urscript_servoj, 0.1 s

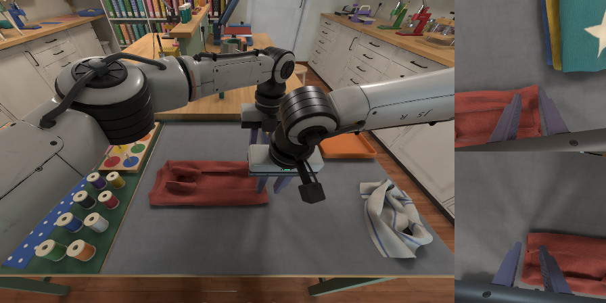R joints 109 34 -107 124 -91 76 -91, 391 -107 874, 19 0 -98, 0 100 0, 35. L joints 98 -15 -103 43 110 -87 -122, 506 -100 874, -6 0 -100, 2 -100 0, 35. Torso joints 288. Base. Head 0 46. Camera 151 0 1258, 70 0 -72, 0 -100 0
servoj([1.9105, 0.5851, -1.8668, 2.1603, -1.5819, 1.3282, -1.5797]) # right
rq_move(186) # right
servoj([1.7162, -0.2666, -1.8008, 0.7535, 1.9141, -1.5259, -2.1282]) # left
rq_move(186) # left
set_torso([0.288])
set_base([0.000, 0.000, 0.0000])
set_head([-0.0009, 0.7982])

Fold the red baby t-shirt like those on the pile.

servoj([1.9080, 0.5790, -1.8688, 2.1604, -1.5885, 1.3268, -1.5860]) # right
servoj([1.7122, -0.2749, -1.7997, 0.7478, 1.9079, -1.5199, -2.1379]) # left
set_head([-0.0009, 0.8002])
